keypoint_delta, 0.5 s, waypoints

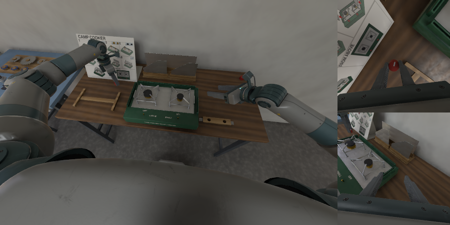R 257 494 422, -40 64 65, 85 0 53, 71. L -385 621 611, 0 100 0, 61 0 -79, 32. Base. Head 8 60. Camera 691, 0 87 50, 100 0 0

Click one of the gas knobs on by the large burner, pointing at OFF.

R500500500 L630416345512499527494500467 B500500500
